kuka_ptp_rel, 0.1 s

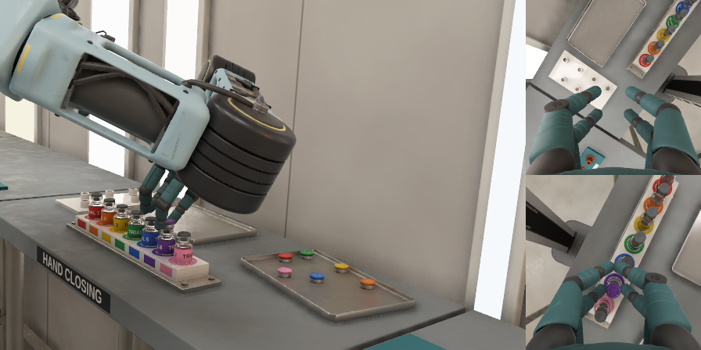R joints 55 44 -60 109 89 -87 35, 407 -83 88, -17 40 -90, 92 39 -1, 0, tips 19 -6 130, 19 7 131, -19 17 131, -19 -18 131. L joints 111 68 -103 107 -74 81 -112, 477 264 205, 12 -23 -97, -87 -50 1, 31, tips 19 24 131, 19 -24 131, -19 -24 131, -19 24 131. Torso joints 712. Base. Camera -165 -859 332, 70 69 -18, 71 -70 7

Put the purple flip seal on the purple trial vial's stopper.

R: PTP_REL {A1 -0.07, A2 0.01, A3 -0.04, A4 0.08, A5 -0.07, A6 0.07, A7 0.04}
R: GRIP(14.4)
R: SET_thumb({thumb_x 0.0, thumb_y -5.7, thumb_z 0.0})
R: SET_index({index_x 0.0, index_y 5.6, index_z 0.5})
R: SET_middle({middle_x 0.0, middle_y 3.0, middle_z 0.5})
R: SET_ring({ring_x 0.0, ring_y -2.7, ring_z 0.5})
